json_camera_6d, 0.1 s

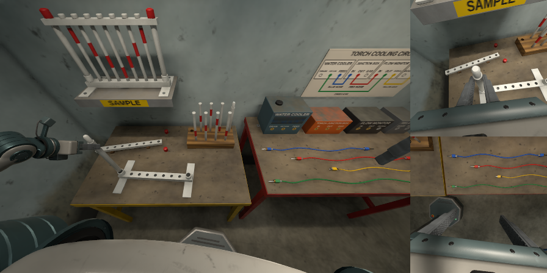R 584 75 391, 0 65 76, 99 11 -10, 128. L -509 45 622, 3 6 100, 100 4 -3, 24. Base. Camera 828, 0 -65 -76
{"right": {"position": [0.584, 0.075, 0.391], "rotation": [0.150, -0.752, 0.642, 0.989, 0.114, -0.097], "gripper": 0.128}, "left": {"position": [-0.509, 0.045, 0.622], "rotation": [0.040, -0.998, 0.055, 0.999, 0.039, -0.033], "gripper": 0.024}, "base": [0.000, 0.000, 0.000]}

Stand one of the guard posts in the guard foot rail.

{"right": {"position": [0.584, 0.075, 0.391], "rotation": [0.150, -0.752, 0.642, 0.989, 0.114, -0.097], "gripper": 0.128}, "left": {"position": [-0.508, 0.049, 0.627], "rotation": [0.041, -0.998, 0.053, 0.999, 0.039, -0.033], "gripper": 0.001}, "base": [0.000, 0.000, 0.000]}
